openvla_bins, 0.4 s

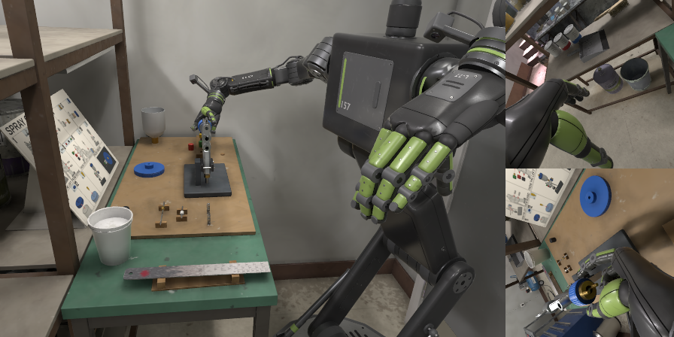R -156 -141 1202, 17 39 -90, -55 80 25, 18, tips -5 24 124, 35 68 125, 7 44 69, -10 42 62, -22 41 56. L 169 28 410, -4 92 40, 92 -12 37, 96, tips 15 12 123, 21 -106 124, 4 -106 125, -13 -107 122, -28 -104 102. Base. Camera 534, 4 -92 -40

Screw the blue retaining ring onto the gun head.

128 128 128 128 128 128 0 136 134 128 122 121 127 128 128 128 128 128 128 128 128 128 128 128 128 128 128 128 255 128 128 128 128 128 128 128 128 128 128 128 128 128 128 128 128 128 128
